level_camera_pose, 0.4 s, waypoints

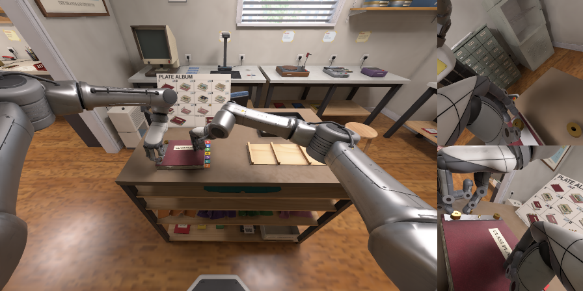R -107 473 496, -19 98 0, -63 -12 76, 0, tips 22 48 87, 18 54 135, 7 47 80, -11 44 72. L -258 452 434, 0 100 0, 16 0 99, 18, tips 16 -32 134, 27 -68 136, 6 -65 134, -11 -46 61. Base. Head 0 42. Camera 516, 0 67 74, 100 0 0
R473618374481598500437488576000t500500500i500500500m500500500r500500500 L435613359500600500516500599018t500500500i500500500m500500500r500500500 B500500500 E500500

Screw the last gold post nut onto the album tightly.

R473620374482598500437489577000t500500501i499507501m499500499 L432613361500600500428500570032t499506500i499493499m500490501r500503509 E501500
